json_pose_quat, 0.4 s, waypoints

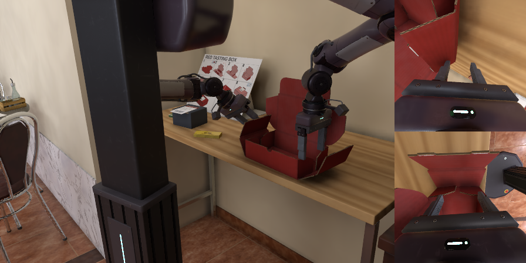R 370 -245 76, 0 0 -100, -96 26 0, 84. L 494 11 88, 47 -55 -69, 28 84 -47, 49. Base. Camera -561 -536 481, 75 57 -33, 59 -80 -6
{"right": {"position": [0.370, -0.245, 0.076], "rotation": [0.001, -0.607, 0.795, 0.001], "gripper": 0.084}, "left": {"position": [0.494, 0.011, 0.088], "rotation": [0.275, 0.070, 0.918, -0.278], "gripper": 0.049}, "base": [0.000, 0.000, 0.000]}

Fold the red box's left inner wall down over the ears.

{"right": {"position": [0.369, -0.246, 0.069], "rotation": [-0.001, -0.608, 0.794, 0.000]}, "left": {"position": [0.474, -0.048, 0.071], "rotation": [0.269, 0.061, 0.913, -0.299]}}
